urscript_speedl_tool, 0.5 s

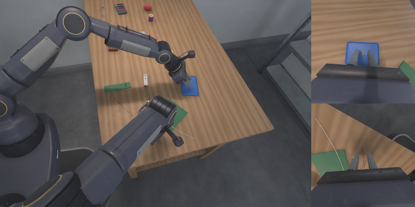R 53 651 217, 3 100 -3, -69 0 -72, 26. L 207 643 497, 65 76 -2, -3 0 -100, 26. Camera 681, 6 87 50, 100 -7 0

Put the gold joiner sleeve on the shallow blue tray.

speedl(in_tool([0.002, 0.000, -0.189, 0.00, 0.00, 0.00]), a=5) # right
rq_move(195) # right
speedl(in_tool([0.052, 0.002, -0.176, 0.00, 0.00, 0.00]), a=5) # left
rq_move(194) # left
